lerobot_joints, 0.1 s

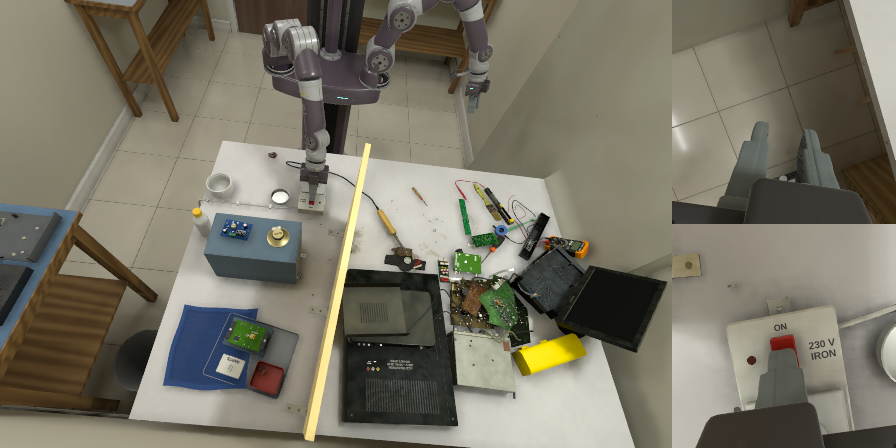R joints -25 56 -1 93 -32 15 55, 547 3 56, 34 0 -94, 0 -100 0, 0. L joints 89 15 20 108 24 22 -49, 103 604 182, 16 28 -95, 87 -49 0, 26. Torso joints 654. Base. Camera 1250 54 1058, -51 4 -86, -8 99 9
{"right_j1.pos": -24.9, "right_j2.pos": 55.9, "right_j3.pos": -0.9, "right_j4.pos": 93.5, "right_j5.pos": -32.3, "right_j6.pos": 15.4, "right_j7.pos": 54.7, "right_grip.pos": 0, "left_j1.pos": 88.8, "left_j2.pos": 14.9, "left_j3.pos": 20.3, "left_j4.pos": 108.0, "left_j5.pos": 24.1, "left_j6.pos": 21.7, "left_j7.pos": -49.1, "left_grip.pos": 28, "t1.pos": 654.2, "forward.pos": 0.0, "left.pos": 0.0, "turn_left.pos": 0.0}

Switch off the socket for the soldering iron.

{"right_j1.pos": -24.8, "right_j2.pos": 57.3, "right_j3.pos": -0.4, "right_j4.pos": 92.3, "right_j5.pos": -33.7, "right_j6.pos": 14.8, "right_j7.pos": 56.0, "right_grip.pos": 0, "left_j1.pos": 88.6, "left_j2.pos": 15.0, "left_j3.pos": 20.3, "left_j4.pos": 108.0, "left_j5.pos": 23.8, "left_j6.pos": 21.6, "left_j7.pos": -48.7, "left_grip.pos": 28, "t1.pos": 653.9, "forward.pos": 0.0, "left.pos": 0.0, "turn_left.pos": 0.0}
